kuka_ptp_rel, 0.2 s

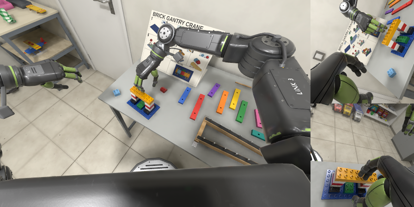R joints 90 18 -97 73 129 -70 -66, 459 12 930, -10 -3 -99, -40 92 1, 43, tips 15 18 124, 23 76 125, 7 75 125, -10 40 66, -21 39 59. L joints 10 47 20 121 86 -82 -48, 428 306 1007, 46 -10 -88, -38 88 -29, 44, tips 15 -17 124, 24 -76 125, 6 -77 125, -10 -40 66, -21 -39 59. Torso joints 402. Base. Head -3 57. Camera 92 -1 1357, 54 -3 -84, -5 -100 0

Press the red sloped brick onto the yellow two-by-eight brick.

R: PTP_REL {A1 -0.10, A2 3.90, A3 -0.88, A4 1.09, A5 -0.77, A6 4.88, A7 11.29}
R: GRIP(43.0)
L: PTP_REL {A1 0.08, A2 0.07, A3 0.06, A4 -0.03, A5 0.11, A6 -0.06, A7 0.05}
L: GRIP(44.3)
SET_torso({t1 -0.8})
